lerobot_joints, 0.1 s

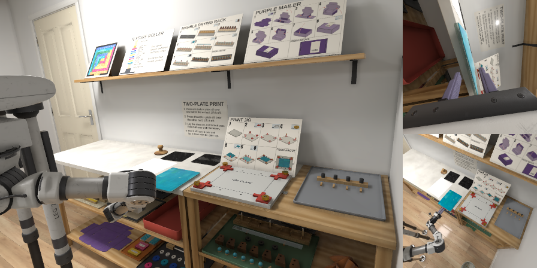R joints -42 85 -131 119 -32 -81 33, 199 562 806, -1 100 -1, 1 1 100, 42. Torso joints 587. Base. Camera 1044 -194 1326, -56 79 -23, 82 56 -7
{"j1.pos": -41.8, "j2.pos": 85.2, "j3.pos": -130.9, "j4.pos": 118.6, "j5.pos": -32.2, "j6.pos": -80.8, "j7.pos": 33.2, "grip.pos": 38, "t1.pos": 587.1, "forward.pos": 0.0, "left.pos": 0.0, "turn_left.pos": 0.0}

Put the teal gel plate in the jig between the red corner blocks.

{"j1.pos": -43.0, "j2.pos": 84.5, "j3.pos": -129.6, "j4.pos": 115.0, "j5.pos": -31.9, "j6.pos": -78.8, "j7.pos": 33.4, "grip.pos": 38, "t1.pos": 587.0, "forward.pos": 0.1, "left.pos": 0.0, "turn_left.pos": 0.0}
